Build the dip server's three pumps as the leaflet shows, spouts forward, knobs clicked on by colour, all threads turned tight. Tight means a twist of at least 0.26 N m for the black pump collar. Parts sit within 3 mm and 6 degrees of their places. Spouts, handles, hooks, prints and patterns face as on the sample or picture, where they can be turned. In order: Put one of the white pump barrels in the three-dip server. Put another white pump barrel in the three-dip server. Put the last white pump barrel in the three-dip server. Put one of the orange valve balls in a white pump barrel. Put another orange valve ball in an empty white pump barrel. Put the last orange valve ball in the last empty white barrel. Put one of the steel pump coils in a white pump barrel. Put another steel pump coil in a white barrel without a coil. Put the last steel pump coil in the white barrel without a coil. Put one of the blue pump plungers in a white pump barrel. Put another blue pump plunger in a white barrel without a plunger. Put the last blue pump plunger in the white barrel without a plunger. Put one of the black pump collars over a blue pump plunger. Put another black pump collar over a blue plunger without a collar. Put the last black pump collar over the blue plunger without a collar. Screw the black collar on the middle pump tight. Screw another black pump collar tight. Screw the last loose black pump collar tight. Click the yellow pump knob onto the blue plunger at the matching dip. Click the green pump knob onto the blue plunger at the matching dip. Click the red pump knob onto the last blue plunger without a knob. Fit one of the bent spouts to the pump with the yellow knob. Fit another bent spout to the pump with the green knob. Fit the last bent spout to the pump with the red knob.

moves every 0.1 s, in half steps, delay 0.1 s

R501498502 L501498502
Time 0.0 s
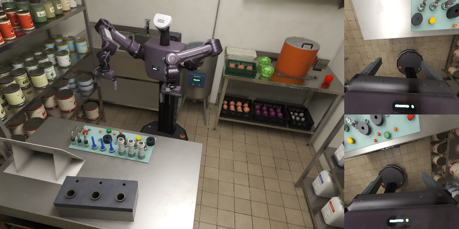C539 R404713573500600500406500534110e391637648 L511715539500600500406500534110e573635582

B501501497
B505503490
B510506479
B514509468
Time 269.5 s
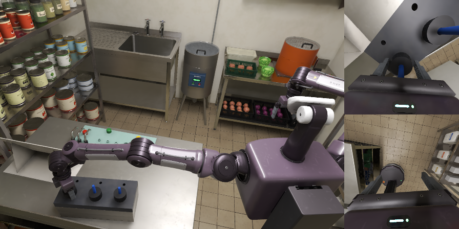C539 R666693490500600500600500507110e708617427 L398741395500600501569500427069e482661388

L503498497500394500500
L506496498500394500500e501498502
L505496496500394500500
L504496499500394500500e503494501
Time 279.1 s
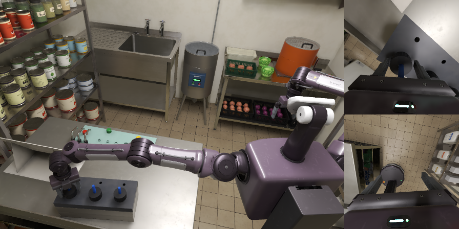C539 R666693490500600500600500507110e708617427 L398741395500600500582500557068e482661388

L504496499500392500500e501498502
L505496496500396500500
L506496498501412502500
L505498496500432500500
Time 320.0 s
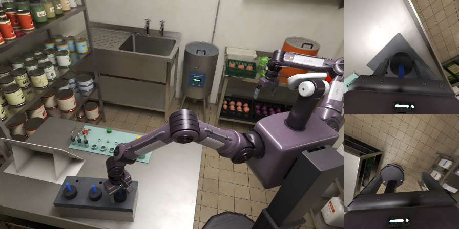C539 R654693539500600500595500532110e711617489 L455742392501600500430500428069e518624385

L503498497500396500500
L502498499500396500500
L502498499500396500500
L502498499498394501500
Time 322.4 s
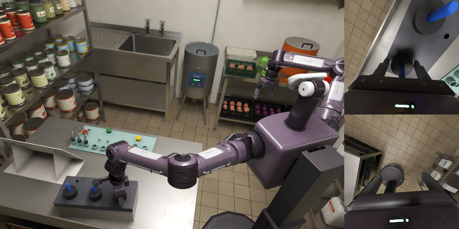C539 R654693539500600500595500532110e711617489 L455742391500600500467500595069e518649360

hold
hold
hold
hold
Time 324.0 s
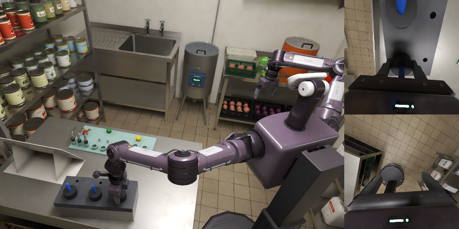C539 R654693539500600500595500532110e711617489 L455742392500600500524500597055e518646361

L505498496500606500500
L503498495500608500500
L503498495500608500500
L503498495500606500500
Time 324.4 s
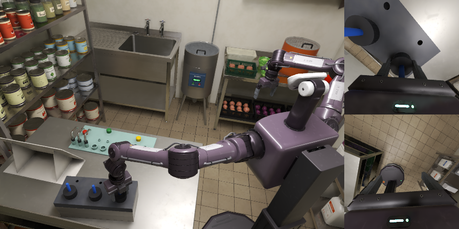C539 R654693539500600500595500532110e711617489 L455742392500600500587500550055e519641364

L503498495500606500500
L503498495500606500500
L503498495500608500500
L503498495500608500500e498484520
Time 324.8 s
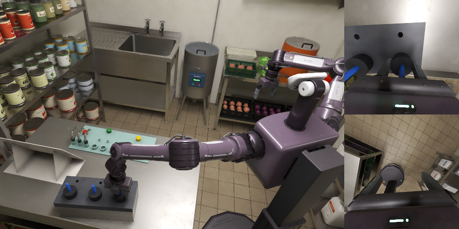C539 R654693539500600500595500532110e711617489 L455742392500600500596500472055e519636368

L501498496500606500500
L501498496500606500500
L501498496500608500500
L501498496500608500500
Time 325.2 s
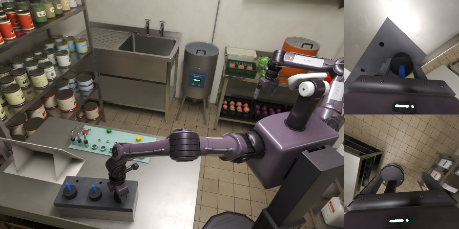C539 R654693539500600500595500532110e711617489 L456742392500600500547500412055e519632372

L501498496500606500500
L499498496500606500500
L499498496500608500500
L499498496500608500500
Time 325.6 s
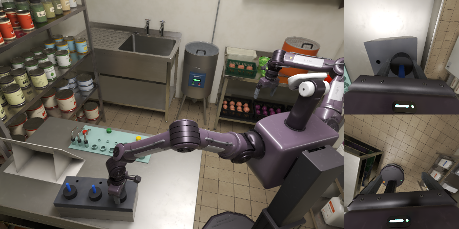C539 R654693539500600500595500532110e711617489 L456742392500600500469500405055e519627378

L499498498500606500500
L499498498500606500500
L501498497500608500500
L501498497500608500500
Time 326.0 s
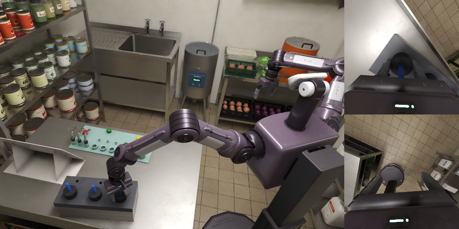C539 R654693539500600500595500532110e711617489 L455742391500600500410500457055e518624386

L501498497500606500500
L502498499500606500500
L502498499500606500500
L502498499500602500500
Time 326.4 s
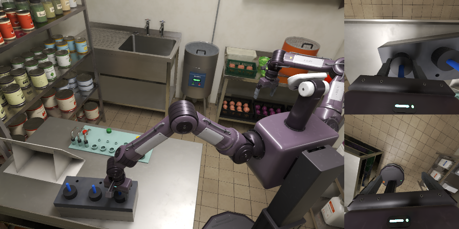C539 R654693539500600500595500532110e711617489 L455743391500600500407500536055e518622395

L504498499500588500500
L504498499500568500513
L504498499500538500500
hold
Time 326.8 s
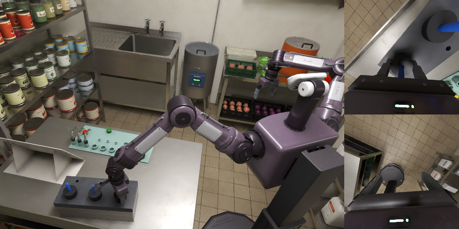C539 R654693539500600500595500532110e711617489 L455743392500600500449500586055e517622403

hold
hold
hold
hold
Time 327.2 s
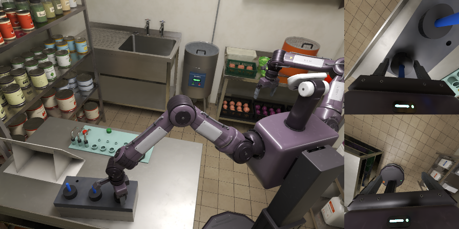C539 R654693539500600500595500532110e711617489 L455743392500600500454500589068e517622403

hold
L502498499500472500500
L502498499500444500500
L504496499500420500500
L504496499501402502500
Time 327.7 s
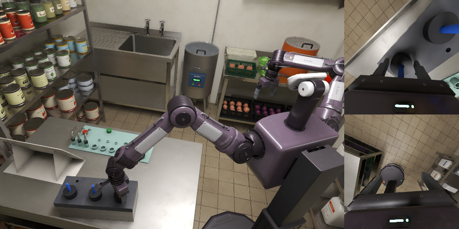C539 R654693539500600500595500532110e711617489 L455743392500600500436501577068e517622401

L504498499501396502500
L502498499500396500500
L502498499500396500500
L502498499500394500500
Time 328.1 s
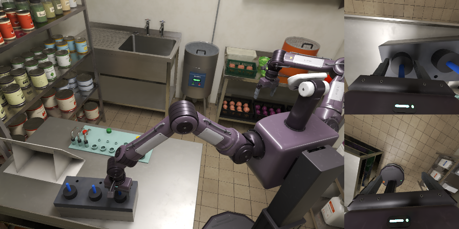C539 R654693539500600500595500532110e711617489 L455742392500600500401500511068e518622393

L502498499500394500500
L504498499500396500500
L504498499500396500500
L502498499500394500500
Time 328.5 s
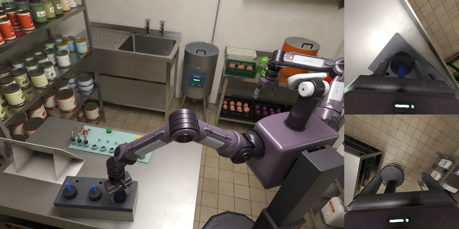C539 R654693539500600500595500532110e711617489 L455743392501600500423501436068e518624384

L501498497498394501500
L502498499500396500500
L502498499500396500500
L503498497500396500500
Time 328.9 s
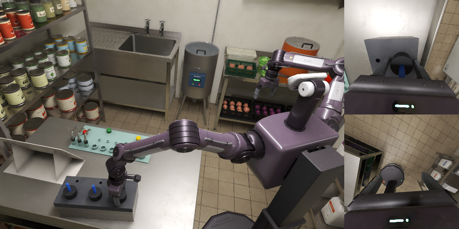C539 R654693539500600500595500532110e711617489 L455743392500600500494501400068e519628377

L503498497500396500500
L502498499500394500500
L502498499500394500500
L502498499500396500500
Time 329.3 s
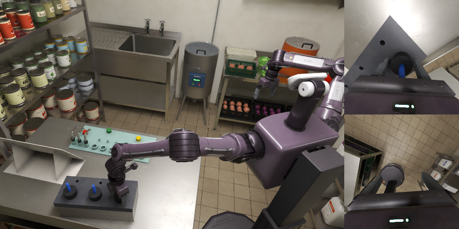C539 R654693539500600500595500532110e711617489 L455743392500600501568501426068e519633370

L504498499500396500500
L504498499500394500500
L502498499500394500500
L502498499499396498500
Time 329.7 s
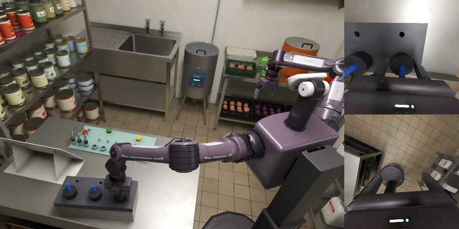C539 R654693539500600500595500532110e711617489 L455743392499600501600501498068e519638366

L503498497499396498500
L503498497500394500500
L504498499500394500500
L504498499500394500500
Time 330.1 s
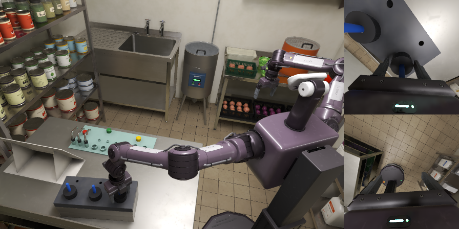C539 R654693539500600500595500532110e711617489 L455743392500600500571500570068e519643363

L502498499500394500500
L502498499500398500500
L502498499500414500500
L504498499500434500500
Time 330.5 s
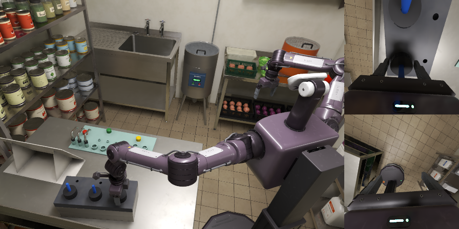C539 R654693539500600500595500532110e711617489 L455743392500600500499500600068e518648361

L504498499500462500500
hold
L502498499
L502498499500500500483
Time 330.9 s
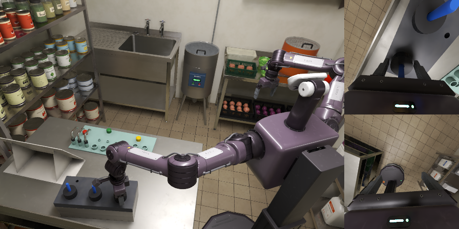C539 R654693539500600500595500532110e711617489 L455743392500600500468500595068e518649360

hold
hold
hold
hold
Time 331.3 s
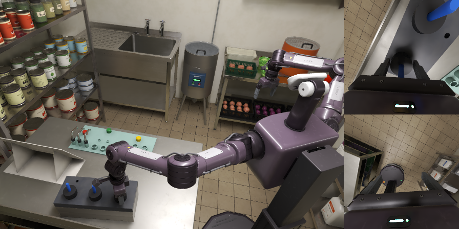C539 R654693539500600500595500532110e711617489 L455743392500600500467501595056e518649360

hold
hold
L502498499501502502493
L502498499501500502504
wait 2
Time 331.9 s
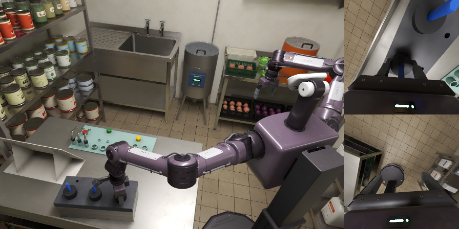C539 R654693539500600500595500532110e711617489 L455743392500600500468501595056e518649360

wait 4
L502498499501528502500
L502498499501556502500
L502498499501580502500
L502498499500596500500
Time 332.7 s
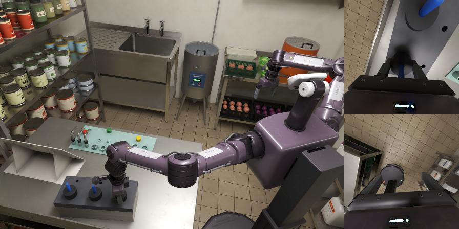C539 R654693539500600500595500532110e711617489 L455743392500600499488501599056e518648361

L502498499500602500500
L502498499500604500500
L502498499500604500500e499488509
L502498499502604499500
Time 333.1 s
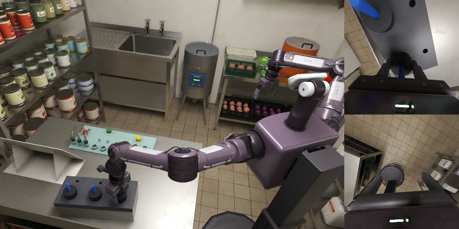C539 R654693539500600500595500532110e711617489 L455743392500600499560501580056e518644363

L502498499502604499500
L502498499500604500500
L502498499500604500500
L502498499500604500500
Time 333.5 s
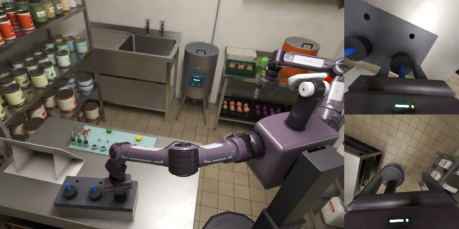C539 R654693539500600500595500532110e711617489 L455743392499600500599501514056e518640365

L502498499500604500500
L502498499500604500500
L502498499500604500500
L502498499500604500500
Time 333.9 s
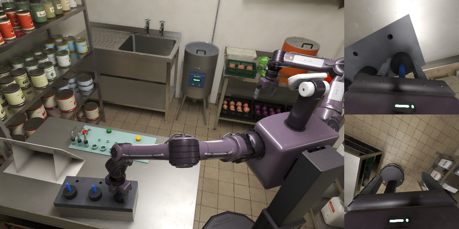C539 R654693539500600500595500532110e711617489 L455743392500600500579501439056e519635369

L504498499500604500500
L504498499500602500500
L504498499500584500500
L504498499500564500500
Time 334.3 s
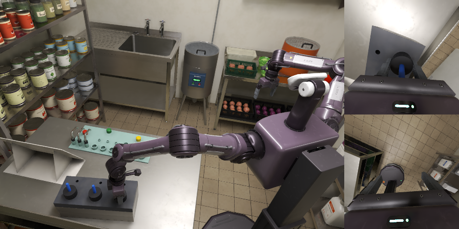C539 R654693539500600500595500532110e711617489 L455743392500600501504501400056e519629376

L504498499500556500500
L504498499500552500500
L502498499500534500500
hold
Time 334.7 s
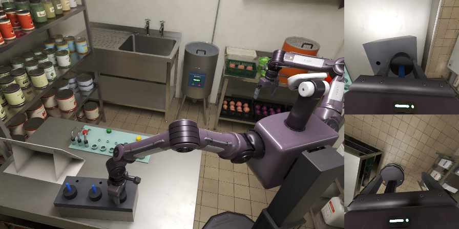C539 R654693539500600500595500532110e711617489 L456743392501600500470500405056e518627378

hold
L498498501501514502500
L498498501501522502500
hold
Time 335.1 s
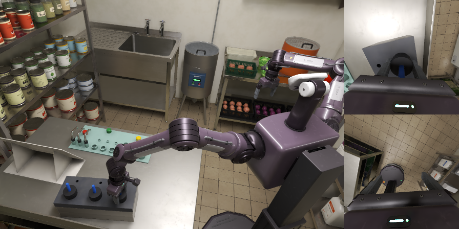C539 R654693539500600500595500532110e711617489 L456743392501600500463500407055e518627379

hold
hold
L502498499500508500514
hold
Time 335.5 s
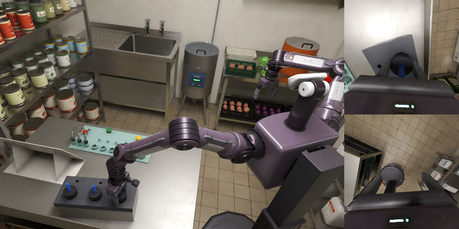C539 R654693539500600500595500532110e711617489 L455743392501600500459500409055e518627380

hold
hold
hold
hold
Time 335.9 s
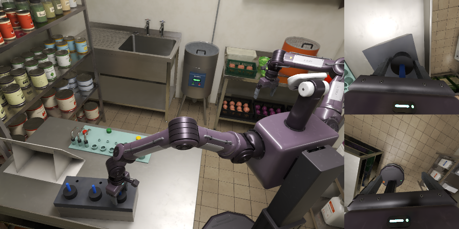C539 R654693539500600500595500532110e711617489 L455743392501600500456500410069e518627380

L503492497
L502482499
L502464499
L504444499
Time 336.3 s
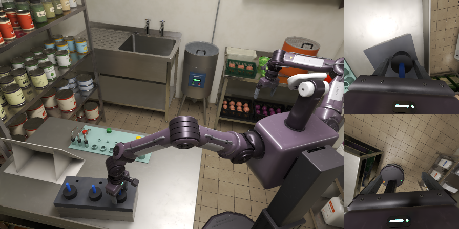C539 R654693539500600500595500532110e711617489 L455741392501600500456500410069e519626380

L504428499
L504420499
L504424499
L502436499
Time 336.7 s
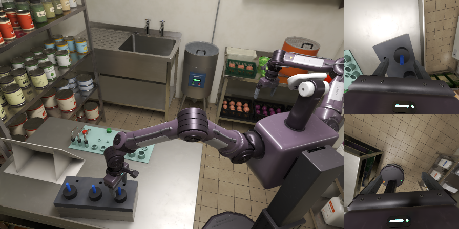C539 R654693539500600500595500532110e711617489 L455725392500600500456500410069e524618381

L502454499
L501470497
L501484497
hold
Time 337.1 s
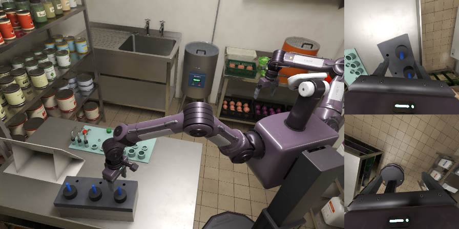C539 R654693539500600500595500532110e711617489 L455716392501600500456500410069e529613382

hold
hold
B501499501
B505496504
L504498499 B510491508
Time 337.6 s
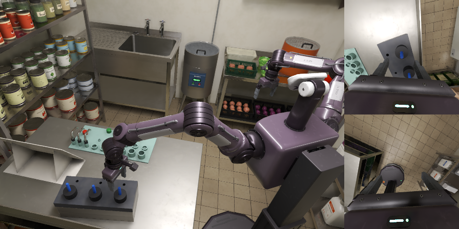C539 R654693539500600500595500533110e711617489 L455716392501600500456500410069e529613382

B516487512
B521483516
B527479520
B531475524
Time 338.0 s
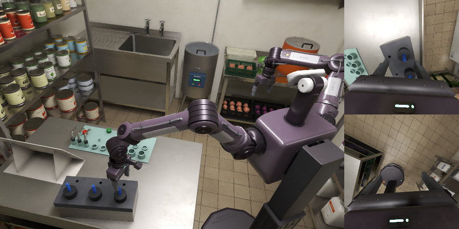C539 R652693549500600500593500537110e711617500 L460716394501600500460500408069e533613386

B535471528
B539468531
B543466534
B547463536
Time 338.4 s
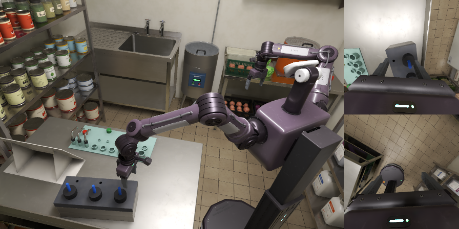C539 R646693570500600500589500545110e709617525 L468716398501600500468500405069e541613396

B550461538
B552459540
B553458542
B555457543
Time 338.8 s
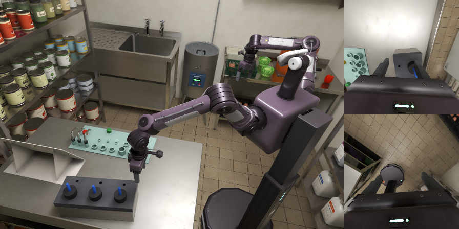C539 R635693597500600500583500555110e703617559 L479716405501600500480500402069e551613412

B556457543
B556456543
B555457543
B555457543
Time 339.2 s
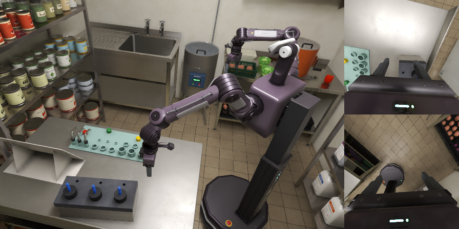C539 R618693625500600500575500566110e691617596 L490716414501600500493500400069e560614430

B554458542
B552460540
B549462538
B545464535
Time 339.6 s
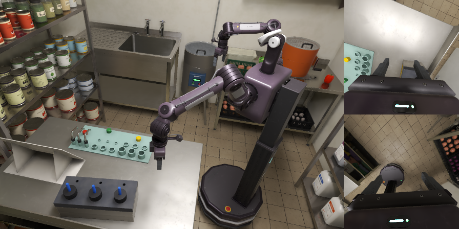C539 R600693649500600500566500575110e675617630 L499716424501600500506500400069e567614449

B542466533
B539469530
B535472527
B529476524
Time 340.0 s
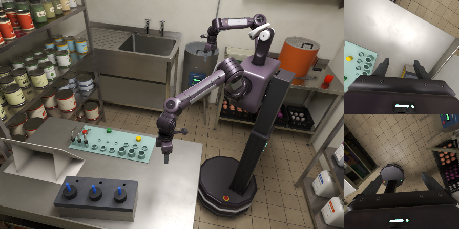C539 R583693667500600500559500581110e660617656 L505716432501600500516500401069e571614464

B525479520
B520483516
B515488512
B509493508
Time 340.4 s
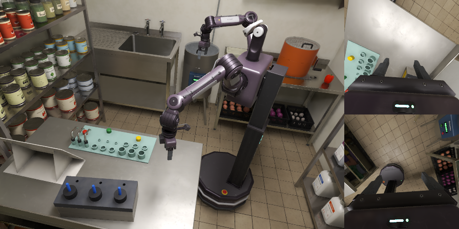C539 R573693676500600500554500584110e649617671 L509716437501600500521500402069e572613474

B504496503
B503499501
B506500503
B510500507
